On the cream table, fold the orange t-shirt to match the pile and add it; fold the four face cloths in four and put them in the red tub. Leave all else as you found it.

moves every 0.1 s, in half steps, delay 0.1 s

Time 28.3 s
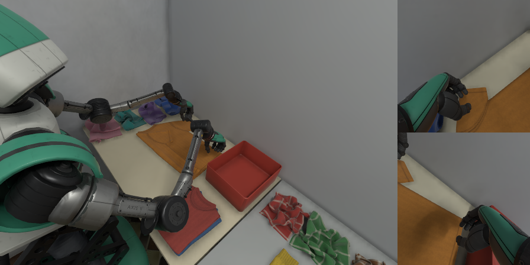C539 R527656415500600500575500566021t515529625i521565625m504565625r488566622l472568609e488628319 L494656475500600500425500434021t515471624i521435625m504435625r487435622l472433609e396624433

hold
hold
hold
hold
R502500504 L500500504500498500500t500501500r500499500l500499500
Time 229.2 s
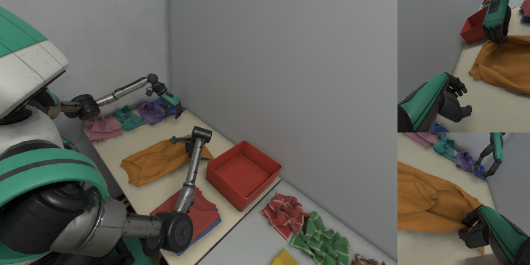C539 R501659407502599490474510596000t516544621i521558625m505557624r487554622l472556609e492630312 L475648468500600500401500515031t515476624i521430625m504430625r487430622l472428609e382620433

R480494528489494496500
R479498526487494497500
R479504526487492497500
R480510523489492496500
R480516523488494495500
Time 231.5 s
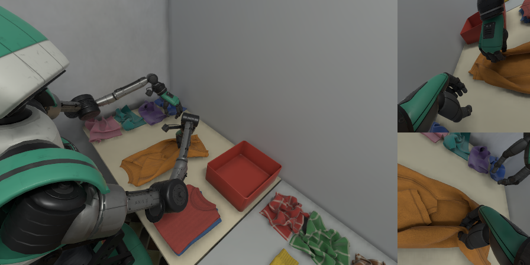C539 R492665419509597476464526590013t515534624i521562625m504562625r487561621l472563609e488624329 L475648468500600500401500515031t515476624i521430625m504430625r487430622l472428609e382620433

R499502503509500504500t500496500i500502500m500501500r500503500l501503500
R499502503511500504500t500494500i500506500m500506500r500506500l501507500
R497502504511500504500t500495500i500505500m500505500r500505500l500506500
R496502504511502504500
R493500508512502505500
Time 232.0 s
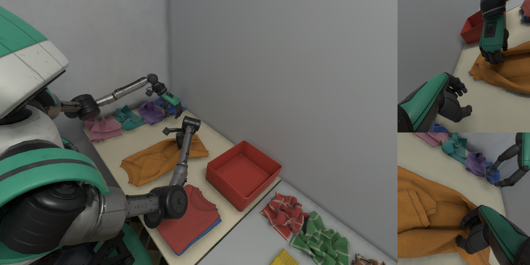C539 R491665421506599485464516592029t515525624i521569625m504569625r487570621l472572609e487627326 L475648468500600500401500515031t515476624i521430625m504430625r487430622l472428609e382620433

R492502511514500506500
R491502513514500506500
R489502514513500504500
R487502515513500504500
R493502513511500504500
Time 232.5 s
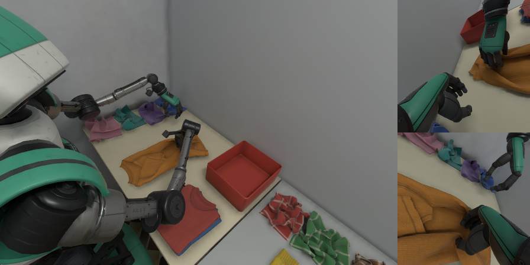C539 R489666424501600496464504593031t515523624i521570625m504570625r487570621l472572609e485630324 L475648468500600500401500515031t515476624i521430625m504430625r487430622l472428609e382620433

R498498510508500503500
R505492506504504503500
R513486500501508502500
R525476496500514500500e521488492
R532468493500518500500e532482484
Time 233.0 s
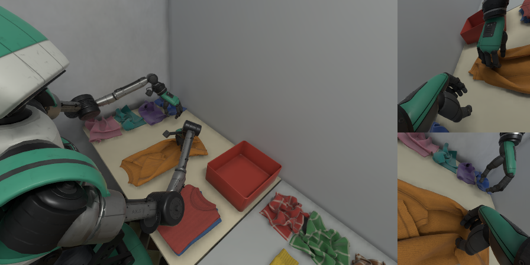C539 R491663426499600500468500595031t515523624i521570625m504570625r487570621l472572609e486630323 L475648468500600500401500515031t515476624i521430625m504430625r487430622l472428609e382620433

R536464491500520500500e530482485 L500498500
R536466491500520500500
R528470493500516500500
R520478495500510500500
R509488496500506500500
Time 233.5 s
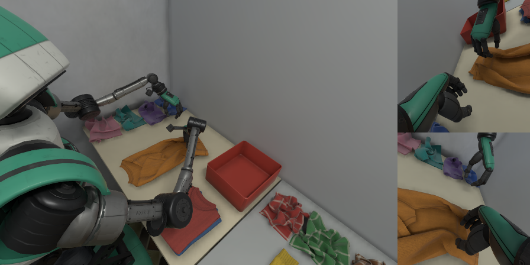C539 R498656424499600500483500598031t515523624i521570625m504570625r487570621l472572609e491627320 L475648468500600500401500515031t515476624i521430625m504430625r487430622l472428609e382620433

R504496498
hold
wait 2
R500494500 L500492500
R500478500e492480502 L500478500e502480495
R500458500e487460502 L500458500e504460489
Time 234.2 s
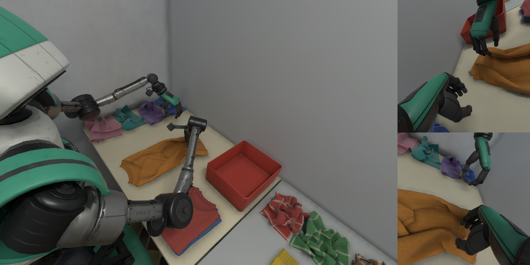C539 R499655424499600500484500599031t515523624i521570625m504570625r487570621l472572609e491626320 L475648468500600500401500515031t515476624i521430625m504430625r487430622l472428609e383619433

R500442500501500497500e486446503 L499442498501500497500e504446487
R496444497e486448503 L496442497e505448488
R497450499e487450502 L497450499e504450491
R500458500e487452502 L500458500e506450490
R502468499e485454501 L502468499e505452488
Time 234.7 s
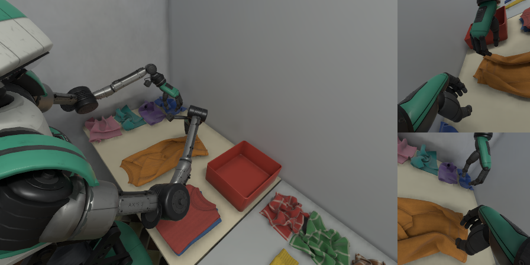C539 R499642424500600500484500599031t515523624i521570625m504570625r487570621l472572609e488612321 L475634468501600500401501515031t515476624i521430625m504430625r487430622l472428609e384606430

R500476500e483460502 L500478500e507458487
R499494498499500503500 L500492500501500502500e506478490
hold
hold
L501498502
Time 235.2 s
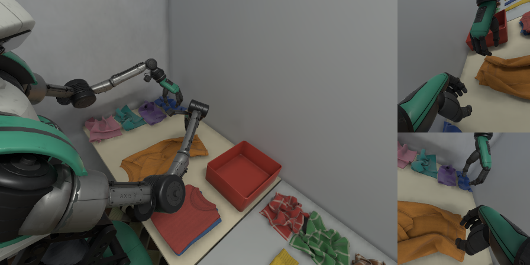C539 R499639423499600500484500599031t515523624i521570625m504570625r487570621l472572609e486607321 L475631468500600500401500515031t515476624i521430625m504430625r487430622l472428609e385601428

hold
hold
R504498498 L503500496
R511502499499504498500 L510506493500498500500
R523510497499508498500 L521516488498496501500
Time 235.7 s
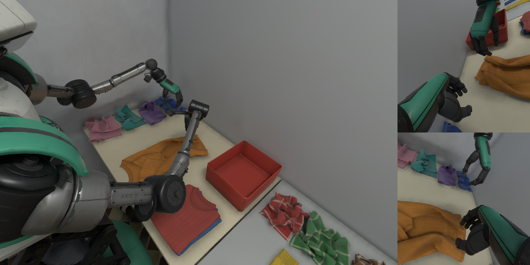C539 R499638424499600500484500599031t515523624i521570625m504570625r487570621l472572609e486607321 L476631467500600500401500515031t515476624i521430625m504430625r487430622l472428609e385601428

R534516496499512498500i500501500m500501500r500501500 L528524484498494501500t500501500r500499500l500499500
R542522495499514498500 L537528479501494502500
R547522495499516498500t500499500l500501500 L542532477501492502500i500499500m500499500
R548526494497516499500 L545536473501492502500t500501500
R549528496497518499500 L546540475501490502500
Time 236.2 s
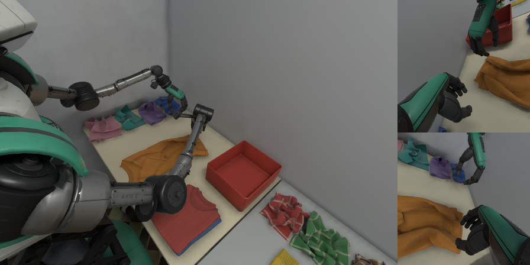C539 R509643423500600498495502600032t515523624i521571625m504571625r487571622l472573609e487607321 L484638463498600500400498509032t515476624i521430625m504429625r487429622l472427609e391603425

R545528496497516499500 L544540476501492502500
R538528496499514498500 L541538480500492500500
R530526496499512498500 L536536482500494500500
R521526498500510500500 L530536485501494502500
R516528501498508501500 L527536487501494502500
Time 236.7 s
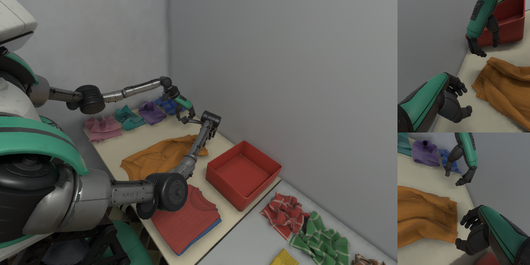C539 R519650422500600497508503600033t515523624i521571625m504571625r487571622l472573609e487606322 L494648458497600499400497503033t515477624i521429625m504429625r487429622l472427609e399602420

R514530502498508501500 L527538487501494502500
R513530500499506498500 L526538489
R513528498499506498500 L523536493500496500500
R508524498 L517528494500496500500
R504514500500504500500 L511520495
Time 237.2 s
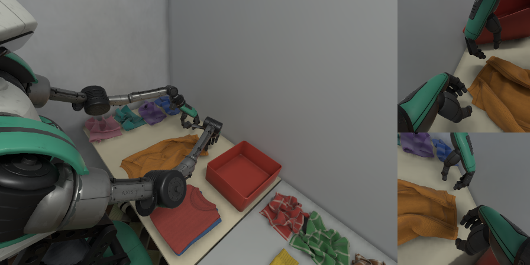C539 R522658422500600495514505599033t515523624i521571625m504571625r487571622l472573609e485605324 L500658455495600499400495499033t515477624i521429625m504429625r487429622l472427609e406600417

R502506499 L505510497
R500502500
hold
hold
hold
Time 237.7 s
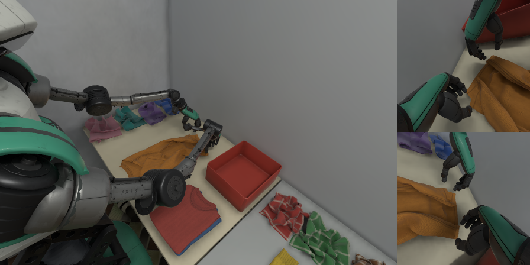C539 R523660422500600495515505599033t515523624i521571625m504571625r487571622l472573609e485605324 L501660454495600499400495498033t515477624i521429625m504429625r487429622l472427609e407600416

R500504500 L500504500
R498510501 L500510500
R498516501 L501516502501498502500
R497522499 L499522503
R497526499 L498524501
R498526501498500501500 L498524501
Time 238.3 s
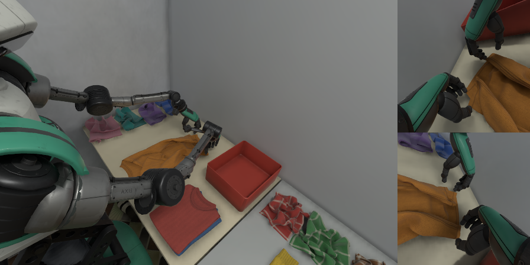C539 R522663422500600495515505599033t515523624i521571625m504571625r487571622l472573609e484606325 L501664455494600500400494497033t515477624i521429625m504429625r487429622l472427609e409599415

R498518501 L499520503
R498512501 L499514503
R500508500
L499502498
hold
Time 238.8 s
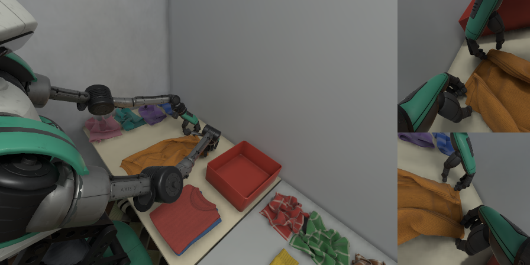C539 R522667422499600495515506599033t515523624i521571625m504571625r487571622l472573609e483605327 L501667455494600500400494497033t515477624i521429625m504429625r487429622l472427609e411598414

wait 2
L500500500
R499502498 L500502500
R499506498 L500504500
R500506500 L500506500
R500506500 L500506500
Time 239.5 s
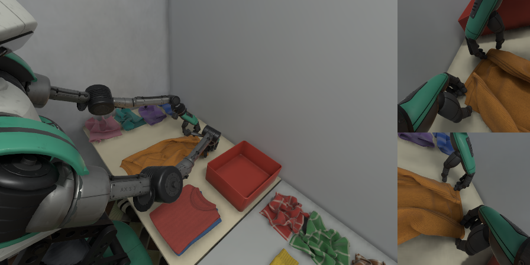C539 R522668422499600494515506599033t515523624i521571625m504571625r487571622l472573609e483605327 L501668455494600500400494497033t515477624i521429625m504429625r487429622l472427609e411598414

R500504500 L500504500
R499506498 L499504498
R500506500 L499504498
R500506500 L500506500
R499506498 L500508500
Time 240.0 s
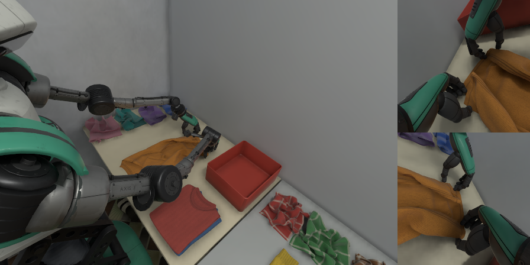C539 R522669422499600495515505599033t515523624i521570625m504571625r487571622l472573609e483605328 L501669455495600500400495497033t515477624i521429625m504429625r487429622l472427609e412597414

hold
Li500499501
Ri500501501
R499508498
hold
Li500498501
R501508497 Li501497501
Rt500502500i500499500m500498500r500498500l501498500 Lt500498500i501500500m500502500r500502500l500502500
Rt501507499i500496499r500494500l501494500 Lt501493499i500503499r500507500l500506500
Rt501514497i500492498m500497499r500494500 L496508500t501486497i500507498m501503499
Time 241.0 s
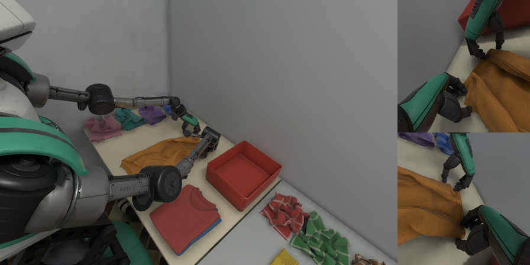C539 R522669422499600496515504599029t515525624i521569625m504569625r487569622l473571609e483605327 L501669455495600500400495497029t515475624i521431625m504430625r487431622l472429610e412597414

Rt501518496i500490498m500496499r500495500l500495500 Lt502483496i499510498m501504499
Rm500496499r500497500l500497500 Lt501487496r500502500l500503500
R498506496t501509497i500494499m500496499r500497500l500497500 Lt501491497i500506499m500504499r500502500
Rt500502500i500497500m500497500r500497500l500496500 L496504502t500497500i500503500m500503500r500503500l500503500
R500506496t500498501i500499500r500497500 L496506502t499503502i500500501l500503500
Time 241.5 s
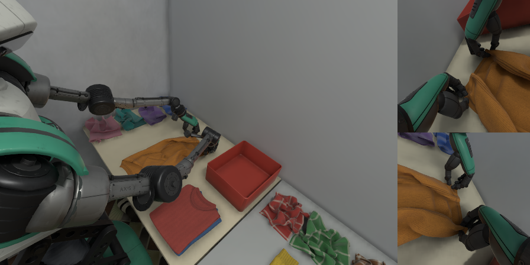C539 R522670422499600495515505599005t516542620i521560623m504564624r487562622l473564609e483606327 L501670455495600500400495497004t517458620i521442623m504436624r487437622l472435610e412597414

Rt500495502i500500501r500497500l500497500 Lt499505503r500503500l500503500
Rt500495502m500500501r500497500l500498500 Lt499505502m500500501r500503500l501503500
R501508497t500495502i500501501l500498500 Lt499505502r500503500l501503500
Rt500496502 L496508502i500498501
Rr500499500l500499500 Lt500503501l500501500
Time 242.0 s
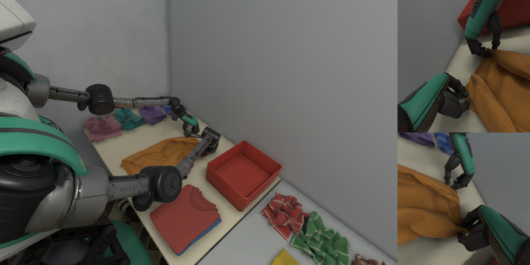C539 R522669422499600496515505599012t516534624i521560624m504563625r487559622l472560609e483605327 L501670455495600500400495497011t515464623i521442624m504436625r487442622l473440609e412597414

R500508496t500498500i500502501r500501500l500501500 Lt500503500i500497501r500499500l500499500
Rt500498500m500499500r500503500l500503500 Lt500503500m500501500r500497500l500497500
R500508496i500503501r500504500l500504500 L494508501t500503501i500496502r500496500l500495500
Rt500500501i500500501m500498500r500502500l500502500 Lt500500501i500498502m500502500r500499500l500498500
R500510496t500503499m500499500r500497500l500497500 Lt500498500i500498501m499500500r500503500l500503500
R500510496t501511497i500496499m500498499r500496500 Lt501489497i500503499m500503499r500505500l500505500
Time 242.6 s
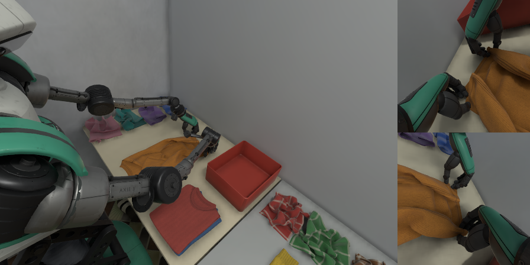C539 R522669422499600496515504599014t515532624i521560625m504562625r487562622l472564609e483606327 L501670455495600500400495497013t515467624i521441625m504438625r487439622l473436610e411598414

Rt501518494i500492497m500496498r500495500l500495500 Lt502483495i500506498m500505499
R502508495 L496508500t501485495i500507498l500502500
R502508495 L494506501m500503499
R499508494 L494508501t501491496i500506498m500502499r500502500l500502500
R499508494 Li500507498
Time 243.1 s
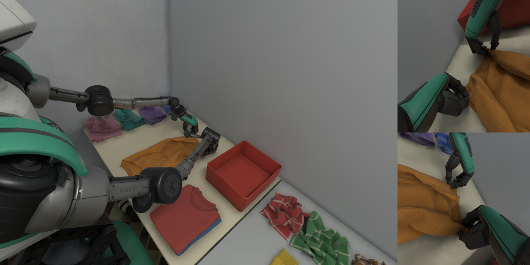C539 R522670422499600496515505599002t516542622i521558624m504560624r487556622l472558609e483606326 L500670455495600500400495497000t516456621i521442624m504443624r487443622l473441610e410599414

Rm500497499 L496508500
R502508495i499493498 L494508501t501492497m500501500
Rt501509496
R502510495 Lt501492497i499508498m500501500l500501500
L496508500501500502500r500501500
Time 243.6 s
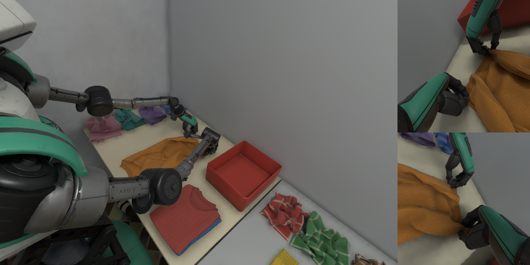C539 R522669421499600495515505599001t516542622i521558624m504559624r487556622l472558609e483606326 L500670455495600500400495497000t516455621i522442625m504444623r487445622l473443610e410599414

R502508495 Lt501492497m500501500
Li499509497l500501500
Lt502492497m500501500
Lt502491497m500501500r500501500
R501510497
Lm500501500l500501500
Li499510497
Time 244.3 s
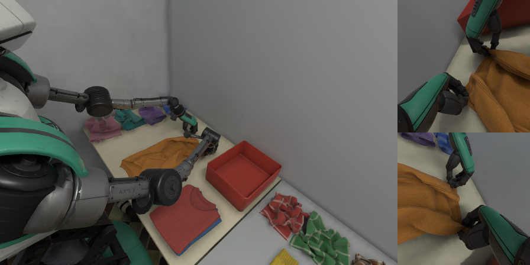C539 R522669421499600496515504599001t516542621i521558624m504559624r487556622l472558609e483606326 L500669455496600500400496497000t515454621i521442625m504446624r487447622l472445610e409600414

Lm500502500r500501500
Lt502491496
Lt502490496i500511496l500501500
hold
Lr500501500
R500508496
R500502496 L494504501
R499494498500500500500 L492496502500500500500
R498482501502500499500 L493480504m500502499
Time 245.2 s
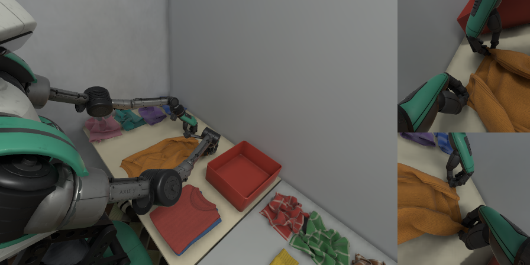C539 R522669421499600495515505599001t516542621i520558624m504559624r487556622l472558609e483607325 L499670455495600500400495497000t514452621i522445624m504446624r487449622l472446610e408601414

R495470503504502498500r500499500 L494466501500498496500
R495462503504502500500t501510497 L492460502500498496500
R495462503504502500500 L491464500500498496500
R496470504l500499500 L495470503
R497482504502500499500t501510496i500492498m500497500 L498482501499500498500t501505504i499502501m500503501r500505500l500505500
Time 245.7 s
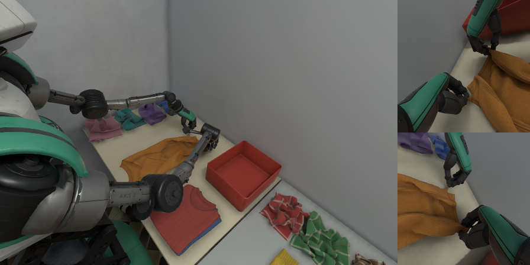C539 R521661422500600499516501599001t516543622i520558625m504559624r487555622l472558609e484608322 L498661455499600500400499496000t514452621i522445624m504446624r487449622l472446610e401605416

Rr500499500 L498492501r500502500l500504500
Ri500491497m501496499l500499500 Li499504501m500503501r500500499l500500499
Rt501511496 Lt501498499i499504498m500501499
Rm500496499r500499500l500499500 Li500504498m500501499
Rm500496499 Lt501498499r500498500l500498500
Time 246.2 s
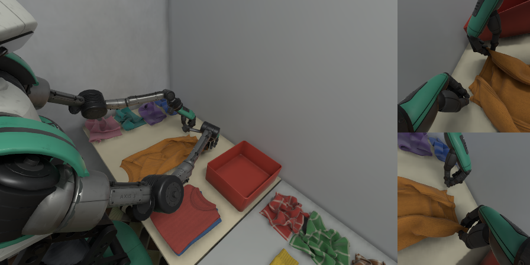C539 R521660422500600499516501599001t516542622i521558625m504558625r487554622l472556609e484608322 L498660456499600500400499496000t515456624i521447626m504448625r487450621l472447609e401605417

Ri499491497 L504500498t501500500i500502499m500499500r500498500l500498501
Rt501512495l500499500 L505500497501498502500t500508501i500495500m500494501r500492500l500493501
Rm500496498 L509500496500496504500t500507500i500496500m500496500r500496500l500495500
L511500495500494504500t500508500i500495500m500494500r500493500l500494500
L514500493500494504500m500497500r500497501l500497500
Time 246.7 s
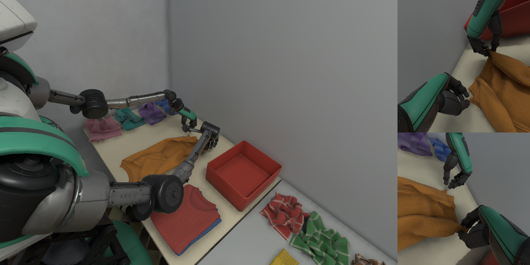C539 R521660422500600499516501599001t516542622i521558625m504558625r487554622l472555609e484608322 L499660455497600500400497494005t515463624i521442625m504443625r487443621l472441609e403604416

Ri500490497 L514502493500494504500t500506500i500495500m500494500r500494500l500494500
L514502493500494504500t501503500i500497500m500497500r500497500l500497500
Rr500499500 L513502494500494504500t501506500i500494500m500494500r500494500l500494500
Rt501513495m500496499 L513502491500494504500t500503500i500497500m500497500r500497500l500497500
L511504495500496504500t500506500i500494500m500494500r500494500l500494500
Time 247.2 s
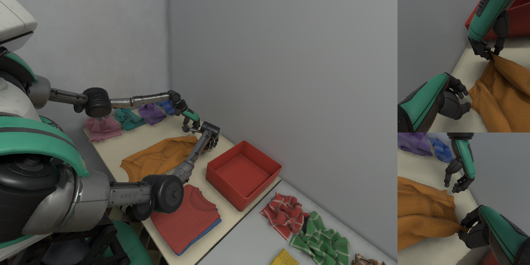C539 R521660422500600499516501599001t516542623i521558625m504558625r487553622l472555609e484608322 L502661453493600499401493488019t515470624i521436625m504436625r487436621l472434609e408601414

Rl501499500 L507502496499498503500t500510500i500490500m500490500r500490500l500490500
Ri499490496m501495498 L504504498t500515500i500486500m500486500r501488500l500486500
Rr500499500 L502508499r500489500
L502512499r500493500
L502516499
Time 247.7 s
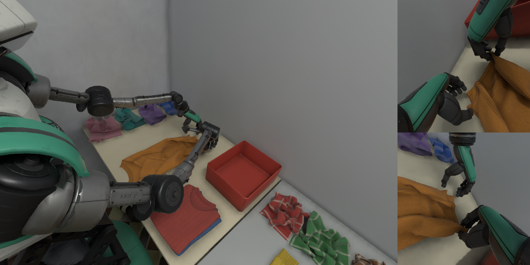C539 R521660422500600499516501599000t516542623i521557625m504557625r487552622l473554609e484608322 L504663453491600499401491488049t515485624i521421625m504421625r487421621l472419609e411599414

L502516499
L500516500
L500514500
L500510500
L500506500
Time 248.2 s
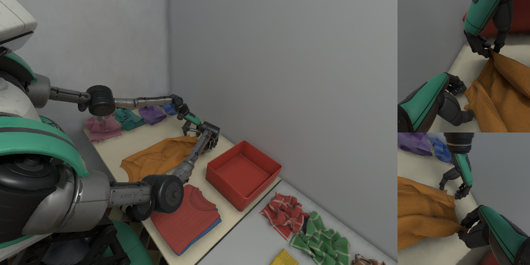C539 R521660422500600499516501599000t516542623i521557625m504557625r487552622l473554609e484608322 L504667453491600499401491488050t515486624i521421625m504421625r487420622l472419609e413598412

hold
hold
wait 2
L500502500
L500504500
L499506498
